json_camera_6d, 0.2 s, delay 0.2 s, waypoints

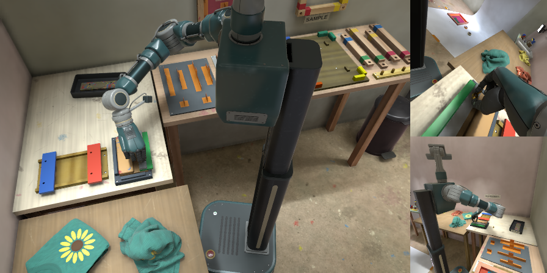R -228 70 1165, 2 64 77, 46 68 -58, 7, tips 14 31 124, 15 63 126, 6 44 74, -10 40 66, -21 39 59. Base. Camera 1005, -1 -64 -77
{"arm": {"position": [-0.228, 0.070, 1.165], "rotation": [0.888, -0.362, 0.282, 0.459, 0.677, -0.576], "gripper": 0.007, "thumb": [0.014, 0.031, 0.124], "index": [0.015, 0.063, 0.126], "middle": [0.006, 0.044, 0.074], "ring": [-0.010, 0.040, 0.066], "little": [-0.021, 0.039, 0.059]}, "base": [0.000, 0.000, 0.000]}

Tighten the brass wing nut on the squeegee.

{"arm": {"position": [-0.228, 0.072, 1.167], "rotation": [0.995, 0.072, -0.073, -0.102, 0.762, -0.639], "gripper": 0.006, "thumb": [0.017, 0.032, 0.124], "index": [0.015, 0.062, 0.126], "middle": [0.006, 0.044, 0.074], "ring": [-0.010, 0.041, 0.065], "little": [-0.021, 0.039, 0.059]}, "base": [0.000, 0.000, 0.000]}
